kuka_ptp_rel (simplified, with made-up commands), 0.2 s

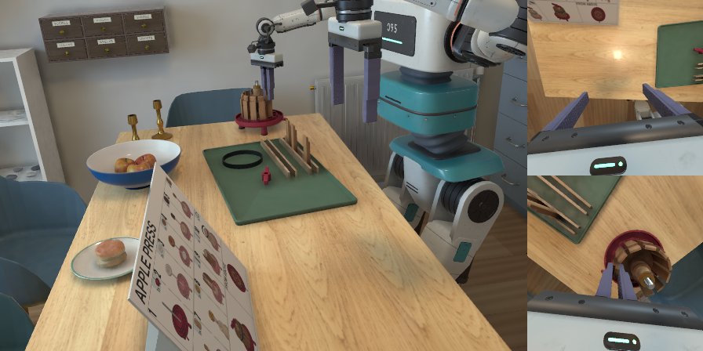R joints 67 102 -77 91 -86 80 -37, 299 -625 143, 0 0 -100, 45 -89 0, 12. L joints 117 60 -90 101 108 -109 44, 420 320 356, 0 0 -100, 0 -100 0, 128. Torso joints 377. Base. Camera 863 1198 640, -25 -88 -40, -95 30 -6

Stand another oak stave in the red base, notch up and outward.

R: PTP_REL {A1 -0.73, A2 -0.62, A3 -0.86, A4 -0.61, A5 -0.05, A6 -1.31, A7 0.18}
R: GRIP(0.0)
L: PTP_REL {A1 0.00, A2 -0.26, A3 -0.02, A4 -0.11, A5 0.01, A6 -0.01, A7 0.14}
